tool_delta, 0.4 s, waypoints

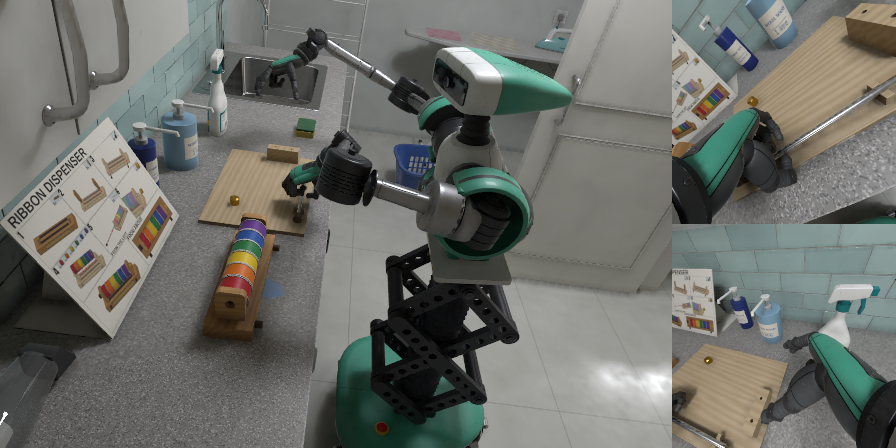R -106 611 1480, -3 77 -64, -100 0 4, 96, tips 15 -12 123, 24 105 124, 6 106 125, -10 40 66, -21 39 60. L 0 791 1183, 0 100 -1, 100 0 -6, 15, tips 17 -26 106, 17 -68 107, 7 -44 74, -10 -40 66, -22 -39 59. Base. Camera 1725, 8 59 80, 99 -13 0

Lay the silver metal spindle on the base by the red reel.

R500500500t500500500i500501499m500500500r500500500l500500500 L500500506500500500501t500499500i500501500m500500500r500500500l500500500 B500500500
